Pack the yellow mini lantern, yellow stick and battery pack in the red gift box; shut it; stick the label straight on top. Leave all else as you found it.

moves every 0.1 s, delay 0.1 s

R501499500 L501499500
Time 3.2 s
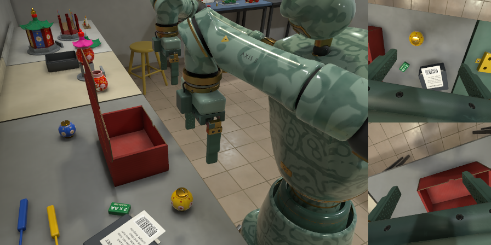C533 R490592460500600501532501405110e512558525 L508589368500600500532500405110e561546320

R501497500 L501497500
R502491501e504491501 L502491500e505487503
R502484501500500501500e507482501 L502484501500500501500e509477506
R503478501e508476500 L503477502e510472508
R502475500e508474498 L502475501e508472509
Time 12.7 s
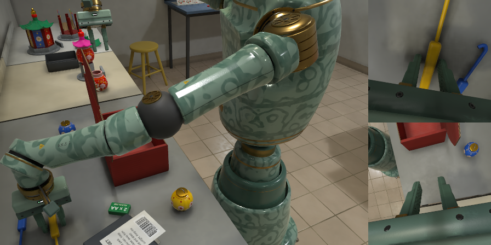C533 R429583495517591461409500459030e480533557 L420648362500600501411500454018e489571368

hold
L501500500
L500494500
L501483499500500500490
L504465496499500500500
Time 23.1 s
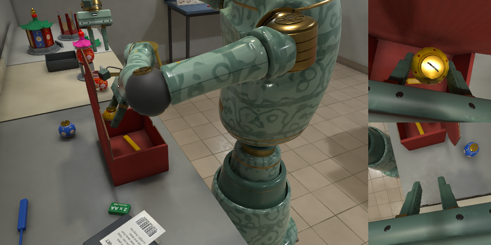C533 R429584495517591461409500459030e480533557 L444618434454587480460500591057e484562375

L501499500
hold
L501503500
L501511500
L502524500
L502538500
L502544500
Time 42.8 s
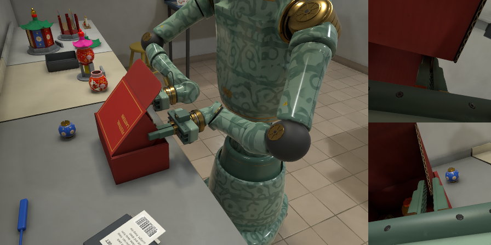C533 R454616459406499465465505593012e470590536 L475616411411499455545505411003e557593376

hold
hold
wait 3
R499500500
hold
R499500500
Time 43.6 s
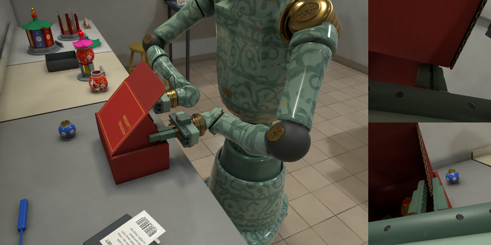C533 R454617459407497464464504593012e470590535 L476617411411496455544505410003e557593376

hold
hold
R503500501499500500516
R506499502
R511496505500500500500
R515492507
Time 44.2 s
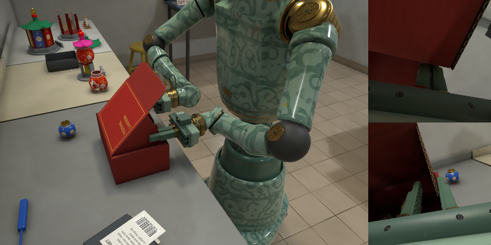C533 R455617459407496464464505593028e471591536 L476617411410496456544505410003e557593376

R519488509 L500501499500499500500
R520486512499500500500
R514482520495498496500
R504478528489496491500e490488531
R485476532483495485500e480468542
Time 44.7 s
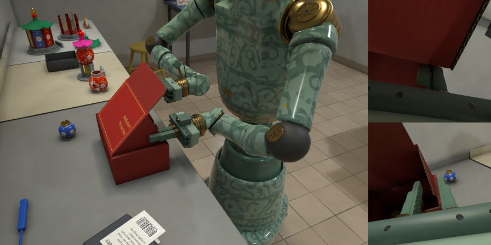C533 R464610468407499462462511592028e473594542 L476617411411496455544505411003e557593376

R469477531478494480500e476449551 L500501500
R460477525477494477500e479437553
R459477517479494474540
R463475502483495471540
R470472486486497469533
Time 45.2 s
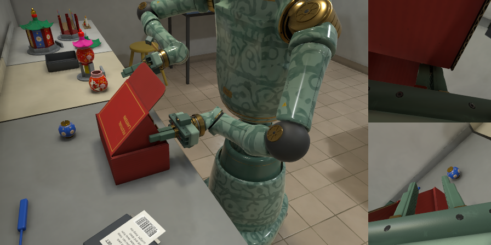C533 R447597480416520449469558575058e463568568 L476617411411496455545504411003e557594376

R482470467490498468500e492455494
R494469453494499468500e488458471
R507469446496501469500e488461456
R517471445496503470500e491464449
R526473446495507470500
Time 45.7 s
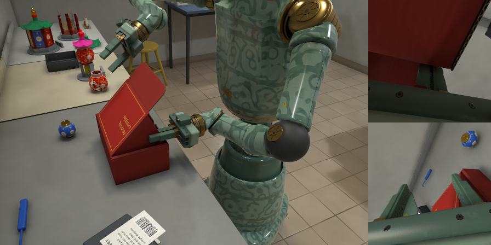C533 R441583462435551444504576565076e459544562 L476617411411496455545505411003e557593376

R531475448495510469500
R535478451495512469500
R537481454494514470500 L500500500501500499500
R539488458495516471500
R539498463496516474500
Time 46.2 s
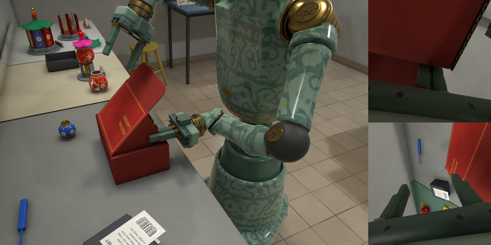C533 R459569432463577448562562548076e459529533 L476617411411496455545504411003e557594376

R531514477498511483500
R520527492499506491500
R514533502500502494500
R513532505502500494500
R512532506504499492500
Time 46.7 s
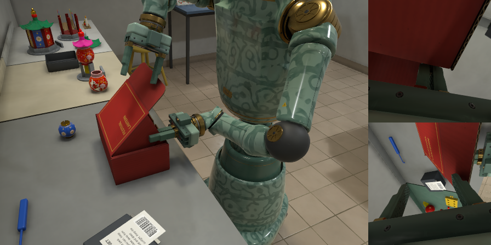C533 R472580425476584451582544536076e462531520 L476617411411496455545504411003e557594376

R511534505505499489500
R505537503506500489500
R499537501506500489500
R494535499506500489500
R490532497505499489500
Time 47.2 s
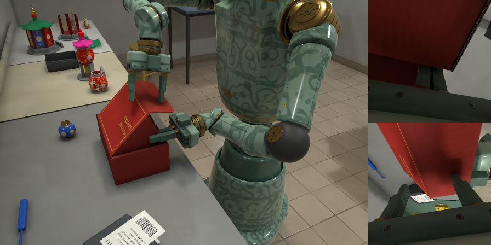C533 R475596426492591458588526539075e461542519 L476618411411497455545504411003e557594376

R487526496504499492500
R487519496503500495500
R492510498
hold
R502498501
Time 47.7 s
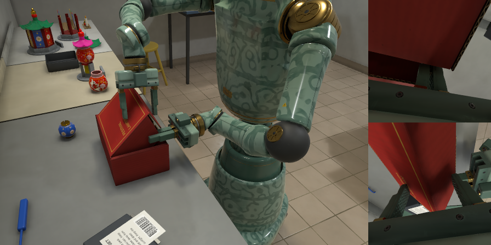C533 R470607424505593464591510541076e462551516 L475617410411498455545504411003e557593376

R506494503499499503500
R509486505497499506500
R511480506496500509500
R508481504496500508500e498480505
R505486502497500506500e499485504
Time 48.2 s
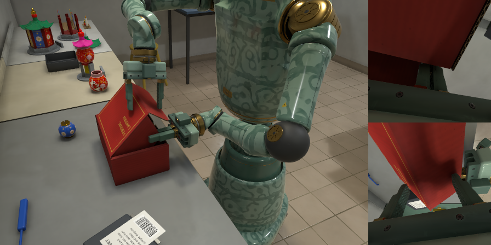C533 R475601426497592461589520540076e461547518 L475617410411497455545504411003e557593376

R502492501 L501500500
hold
hold
hold
L501499500500500501525
hold
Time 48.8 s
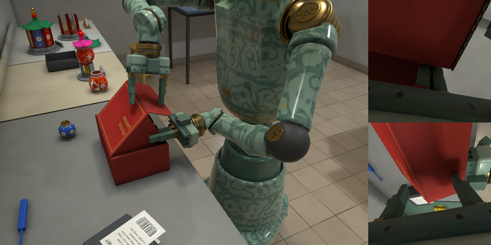C533 R475598426494591459589524540076e461543519 L475617410411497455545504411003e557593376

hold
L500500501
L504498502
L510494505
L517491508
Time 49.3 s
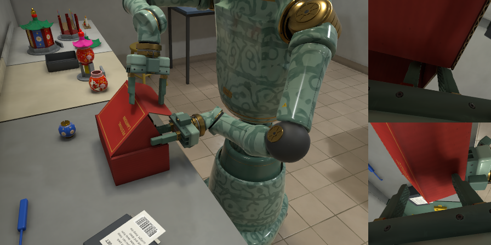C533 R475598426494591459588524540076e461543519 L476617411411497455545505411028e558594376

L521488511
L525489509502500498500e511501497
L528492505505502495500
L524502494510504489500
L515515479515507481500
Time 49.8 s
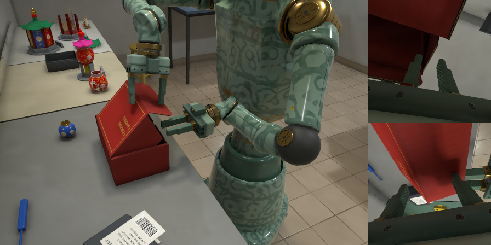C533 R475598426494591459588524540076e461543519 L488612415410502456544506410028e564594374

L504524470519508477500e522448465
L495528468521509475500
L485526470521509474472
L475522473521509473500
L467515478520509475500
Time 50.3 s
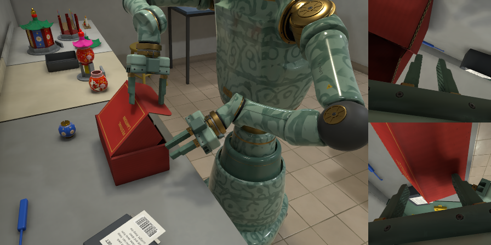C533 R475598426494591459588524540076e461543519 L489624400417550477537520409013e575570359

L463509484518508478500e471465497
L462506489517508480500e456462503
L467503490515506483500
L473500489513504486500
L477501489511504488500e471491510
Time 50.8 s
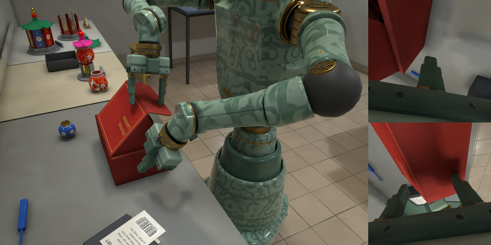C533 R475598426494591459589524540076e461543519 L470630391442581509536535414000e559551359

L477501489511504488500e477510510
L479503491513504487500e477523512
L479503493514504487500e473527517
L480504493514504487500
L478502499514504489500
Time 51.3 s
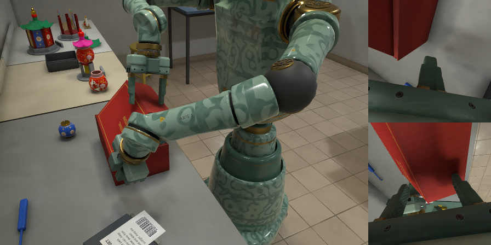C533 R475598426494591459588524540076e461543519 L457631385463587532539546420000e544556366

L475501514512503491500e456522540
L476501528508502493500e463519541
L482501534e478513527
R499504499501500499500 L489500531e494507510
R495514494503501495500 L500499523
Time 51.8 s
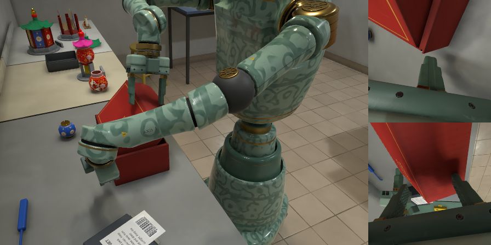C533 R475598426494591459589524540076e461543519 L445631395479584550542554427000e525566384

R491522491504501493500 L506499514
R488523492503501494500 L506499505
R489519495501500498492
R494514498498500505500
R498510499495500511495 L501500501
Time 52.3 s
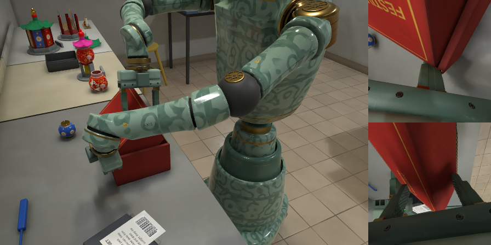C533 R471607423502593464591513540071e462550515 L446631401478584549543553427000e528567381

R501509500495500512500
R502509501495500511497
R503509502495500510500
R503511502496500509500
R504512502497500508500
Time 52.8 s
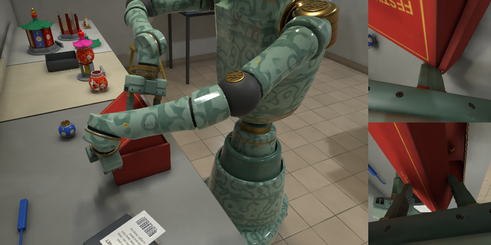C533 R471612423485589456586534538064e462552516 L446631402478584549542553427000e528567381

R505511502498500505503
R505509503501500498500
R506507503503500492508
R506505503504500490500
R506505503505500488509
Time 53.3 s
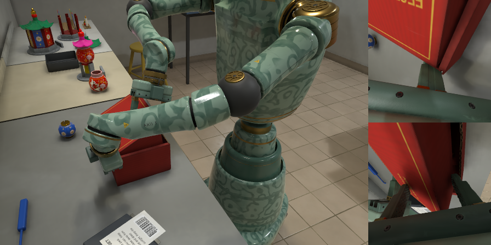C533 R473617424482587455585537537075e462554517 L446631402478584549542553427000e528567381

R509507504507500486500
R509511504507500485500
R508520504506500486500
R506523503504500490500
R504514502502500495500
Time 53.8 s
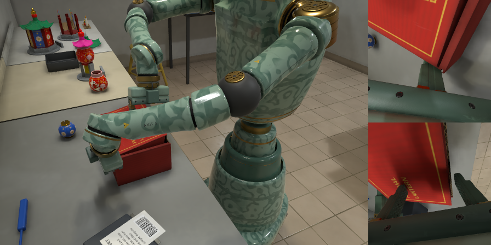C533 R477622425503593464591512540084e463558516 L446631402478584549543553427000e528567381

hold
hold
R502505501502500498500
hold
R502502501501500498500 L499497497500500500530
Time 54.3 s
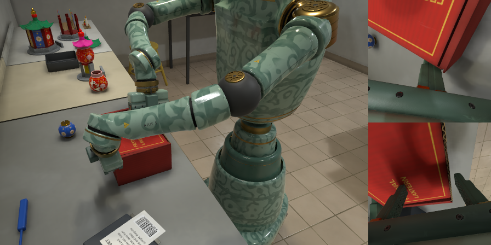C533 R477624425506594465591509540084e463560515 L446631402478584549543553427000e528567381

R500493501500500499500 L496493491
R495482503500500501500 L496487482497501502500
R485471509502501502500 L500479470491504507500
R476469517504501503460e493473512 L507478464484507512500
R464475525506501505460 L516484469477510515500
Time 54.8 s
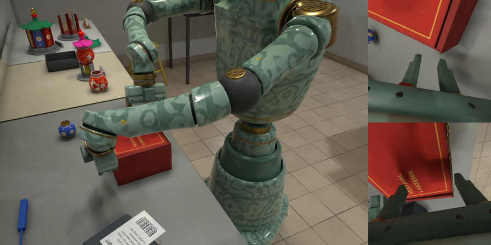C533 R474618427504594466591510540084e462555517 L445626394476586545538551423030e529564379

R456481530507501506460 L523491477473512516500
R453483531507502506460 L527493483472513515500
R455484530507502506461 L528494486472513514500
R458485529507501506500 L528495487471513513500
R464487524506501505500 L528495487470513512500
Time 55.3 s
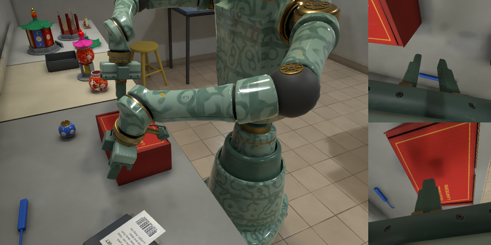C533 R454608441495597476591514539000e458545527 L455621382459590512512519403030e550556363

R475491517504501504500 L527494487469512510500
R486495510 L527494486468511509500
R494497504 L528494486467510507500e525502494
R499499501 L528492486467509506500e522503496
L527491486466508505500e520506497
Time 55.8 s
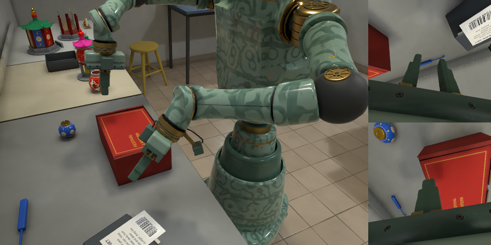C533 R439603450488598483590518539000e458542531 L472618373439574471490457410030e566556357

L528492486466507504500e518510499
L528492486466506503500e516510500
L527493486466504502500e513510500
L524494484466503501500e509511501
L519498484470502501500e505511502
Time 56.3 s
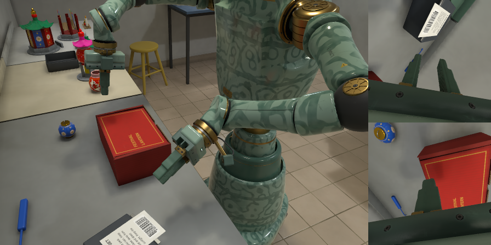C533 R439603450488598483590518539000e458542531 L487614366430542443485412454030e576560357

L509502485480500500500
L502504489489499500500
L500503495495499500500
L500501499
hold
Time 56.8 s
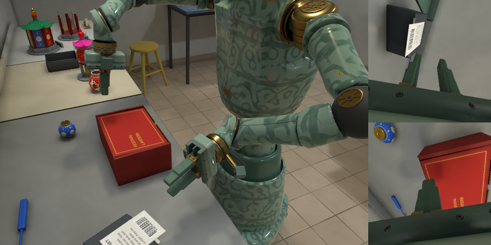C533 R439603450488598483590518539000e458542531 L492614360429521433485402486030e577563357

hold
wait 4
L499507498
L496516495
R501500500 L493526491
L489530487
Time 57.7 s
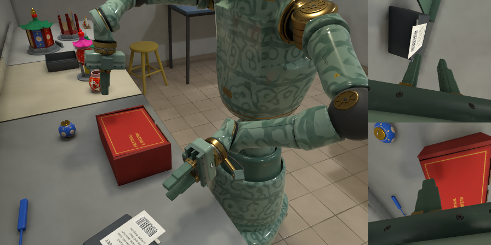C533 R439603450488598483590518539000e458542531 L491617359429521433485402486030e576565358

L485524484
L483515484e484502503
L485507486
L489503489500500500470
L495501494
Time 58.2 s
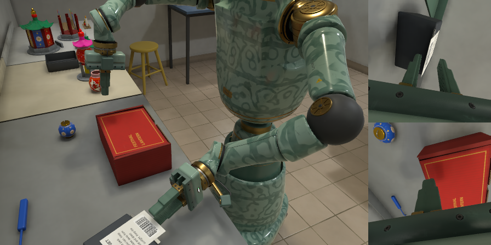C533 R439603450488598483590518539000e458542531 L483628351429521433485402486030e568568360

hold
hold
L501499501
L501492502
L503482503
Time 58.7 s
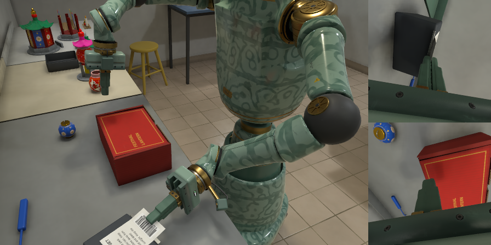C533 R439603450488598483590518539000e458542531 L482628349429520433485402486000e567568360

R501499501500500501500 L505465505
L505452508500500500500e517477492
L501454524500502500500e508481495
L496463541500504500500e496492499
L491478553500505500500e481504504
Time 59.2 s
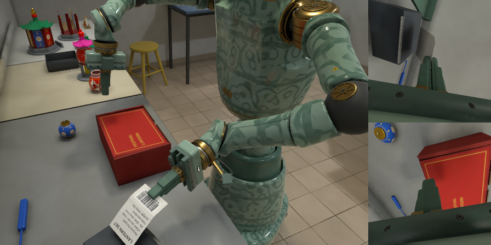C533 R440603450487598483590518539000e458542531 L483613352429521433485402485000e573560357

L487491560500505500500e469514508
L486498563500506499500e463521513
L486501563500506500500e462524517
L486502563500506500500e461526522
L486502563501506500500e462527526
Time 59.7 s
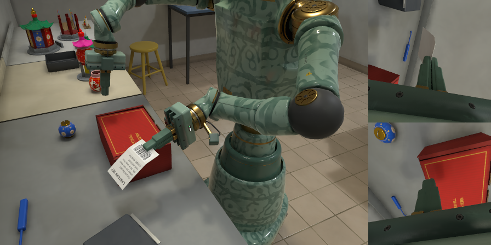C533 R439603450487598483590518539000e458542531 L477605386422522441482403487000e558568362

L486502562500507500500e464527530
L486502562500507501500e466527533
L486502562500506501500e468526538
L486502562500506501500e470523541
L487503559500506501500e473518541
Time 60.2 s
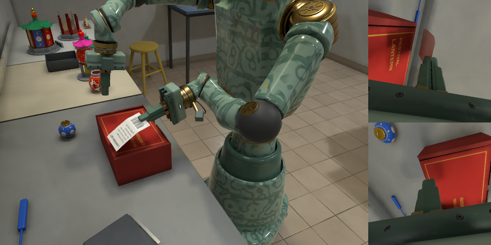C533 R439603450487598483590518539000e458542531 L469607420416522451481403489000e538583380

L489505553500506501500e477514538
L492506539499505501500
L495506523
L498504510
hold
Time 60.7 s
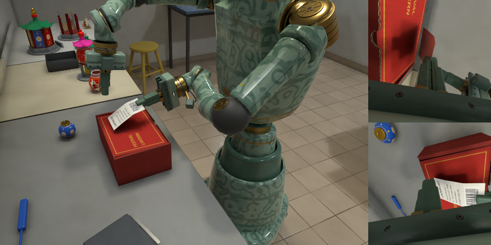C533 R439603450487598483590518539000e458542531 L464609443412521458481402492000e528590398

hold
hold
hold
R503503497 L500506501501501500500
R505509491 L500514502
